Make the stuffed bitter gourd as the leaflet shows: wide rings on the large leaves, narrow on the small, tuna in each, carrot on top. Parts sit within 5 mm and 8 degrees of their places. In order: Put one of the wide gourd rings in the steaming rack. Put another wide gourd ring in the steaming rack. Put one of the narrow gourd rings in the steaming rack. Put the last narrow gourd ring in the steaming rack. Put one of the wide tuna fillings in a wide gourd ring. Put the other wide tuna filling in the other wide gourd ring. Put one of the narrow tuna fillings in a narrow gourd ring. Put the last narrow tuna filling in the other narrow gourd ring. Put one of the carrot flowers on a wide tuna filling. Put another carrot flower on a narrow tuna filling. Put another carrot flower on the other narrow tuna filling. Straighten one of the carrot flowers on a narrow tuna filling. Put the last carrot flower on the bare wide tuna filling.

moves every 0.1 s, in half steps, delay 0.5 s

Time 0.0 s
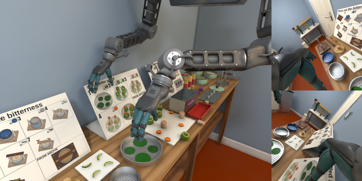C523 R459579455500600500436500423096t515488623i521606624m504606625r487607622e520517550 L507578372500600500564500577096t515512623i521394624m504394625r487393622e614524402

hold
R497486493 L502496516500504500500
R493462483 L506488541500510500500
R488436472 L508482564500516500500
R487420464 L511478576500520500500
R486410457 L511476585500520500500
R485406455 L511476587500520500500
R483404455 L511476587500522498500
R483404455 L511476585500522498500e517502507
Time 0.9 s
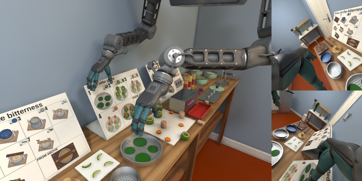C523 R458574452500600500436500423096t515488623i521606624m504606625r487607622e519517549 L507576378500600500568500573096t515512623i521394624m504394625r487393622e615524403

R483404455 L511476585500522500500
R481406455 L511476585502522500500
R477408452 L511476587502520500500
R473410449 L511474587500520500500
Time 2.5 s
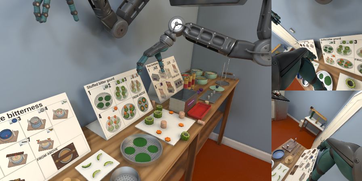C523 R435497408501600501436501423096t515488623i521606624m504606625r487607622e474508494 L517555452499600499598501518096t515512623i521394624m504394625r487393622e622528418

hold
L500500500
hold
R498502500 L500502500
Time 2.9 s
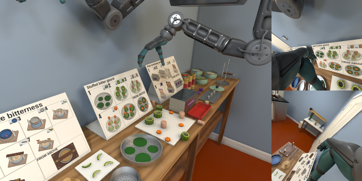C523 R429484400501600501436501423096t515488623i521606624m504606625r487607622e468497481 L520550468500600500600500505096t515512623i521394624m504394625r487393622e619528423

R498510500e502510498 L500510500e497508495
R500520500e502520498 L500520500e497518495
R502528500e500530500 L500528498e498530498
R500534500e498536500 L500534500e498538500
R500542500e500542500 L500542500e500542500
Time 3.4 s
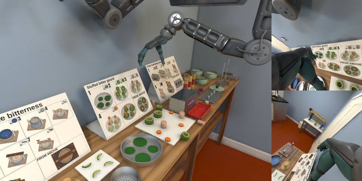C523 R429484399500600500436500423096t515488623i521606624m504606625r487607622e467496480 L520550469500600500600500504096t515512623i521394624m504394625r487393622e619528424

R500550500e502546502 L500550500e502542500
R500552500e503548505 L500552500e502542500
R500548500e502546502 L500548500e502542500
R500542500e500542500 L500542500e500542500
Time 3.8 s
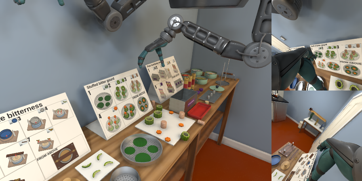C523 R429488399500600500436500423096t515488623i521606624m504606625r487607622e468500480 L520554469500600500600500504096t515512623i521394624m504394625r487393622e619532423

R500542500e500542500 L500542500e500542500
R500542500e500542500 L500542500e500542500
R500540500e500540500 L500540500e498542500
R500540500e500542500 L500540500e498542500
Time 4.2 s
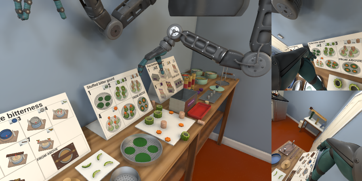C523 R429498399500600500436500423096t515488623i521606624m504606625r487607622e468510480 L520565469500600500600500504096t515512623i521394624m504394625r487393622e619541423

R500542500e500542500 L500542500e500542500
R500542500e500542500 L500540500e500542502
R500542500e500542500 L500542500e500542500
R500540500e500542500 L500540500e498542500
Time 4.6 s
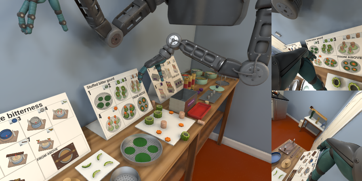C523 R429508399500600500436500423096t515488623i521606624m504606625r487607622e468519480 L520574469500600500600500504096t515512623i521394624m504394625r487393622e619550423

R500542500e500542500 L500542500e500542500
R500542500e500542500 L500542500e500542500
R500542500e500542500 L500542500e500542500
R500542500e500542500 L500540500e500542500
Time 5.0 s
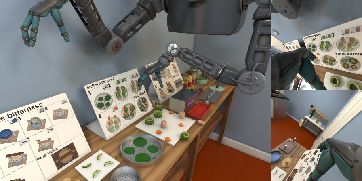C523 R429517399500600500436500423096t515488623i521606624m504606625r487607622e468529480 L520583469500600500600500504096t515512623i521394624m504394625r487393622e619560423

R500540500e500540500 L500540500e498542502
R500540500e500542500 L500542500e500542500
R500540500e500542500 L500542500e500542500
R500542500e500542500 L500542500e500542500
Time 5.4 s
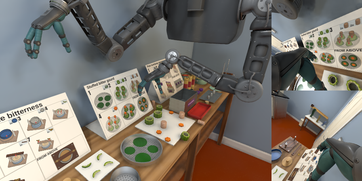C523 R429526399500600500436500423096t515488623i521606624m504606625r487607622e468538480 L520592469500600500600500504096t515512623i521394624m504394625r487393622e619569423

R500542500e500542500 L500540500e500542500
R500542500e500542500 L500540500e498542500
R500536500e498538498 L500536500e498542502
R500526500e497534495 L500528500e496540501
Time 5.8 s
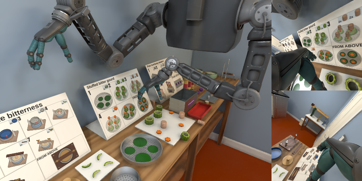C523 R429535399500600500436500423096t515488623i521606624m504606625r487607622e468547480 L520601469500600500600500504096t515512623i521394624m504394625r487393622e619578423

R500518500e499522496 L500518500e498526502
L500510500e498510500
hold
R500502500
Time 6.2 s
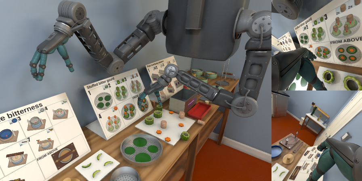C523 R429544399500600500436500423096t515488623i521606624m504606625r487607622e468556480 L520610469500600500600500504096t515512623i521394624m504394625r487393622e619587423

hold
hold
hold
hold
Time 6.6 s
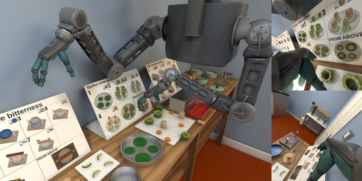C523 R429548399500600500436500423096t515488623i521606624m504606625r487607622e467561479 L520614469500600500600500504096t515512623i521394624m504394625r487393622e619593423

L500500500i501500500r500513502
Li502500500m501500500r501546492
Lm502500500r502561468
Li502500500r502551450
Lr502523457
hold
Lr501501492
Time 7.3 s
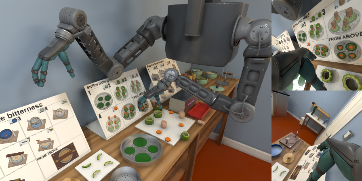C523 R429548399500600500436500423096t515488623i521606624m504606625r487607622e467561479 L520615469500600500600500504096t515512623i522395624m504394625r488401623e619593423

Lt500498501i500503501m500502500r500499494
L500512500t500488501i500515501m500512500
L500528500
L500534500t500487501i500511500m500512500
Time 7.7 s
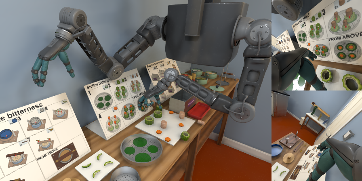C523 R429548399500600500436500423096t515488623i521606624m504606625r487607622e467561479 L520615469500600500600500504096t515512623i524395624m506394625r490461574e619593423

L500530500t500497500i500498500m500501500
L500520500t500485501i499505501m500508500r500500498
L500508500t500499500i500499500m500501500r501500500
Lt500487500i500507500m500507500r500500499
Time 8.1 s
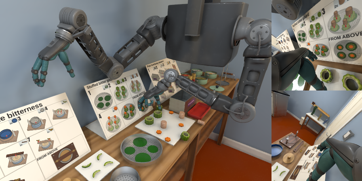C523 R429548399500600500436500423096t515488623i521606624m504606625r487607622e467561479 L520616469500600500600500504088t515505624i524404626m506401625r490460566e619593423

Lt500503499i500497499m500501500
Lt500496500i500500499m500504500r500500501
Lt500506500m501499500
Lt500504500i500501500r500500501
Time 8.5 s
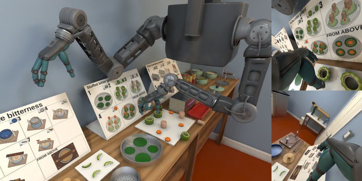C523 R429548399500600500436500423096t515488623i521606624m504606625r487607622e467561479 L520622469500600500600500504068t515493625i523410626m506409625r490460565e620593423

hold
Lt500500499i500503500m500503500
L500512500t500496500i500503500m500503500
L500526502t500499500i500501500m500501500
L500538502t500492500i500504500m500504499
L500544500t500499500i500501500m500501500
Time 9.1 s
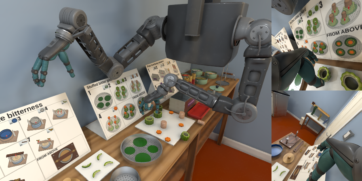C523 R429548399500600500436500423096t515488623i521606624m504606625r487607622e467561479 L520622469500600500600500504067t515493625i523411625m506412625r490460566e620593423

L502540498i500501500
L502532498t500503500
L500518500
hold
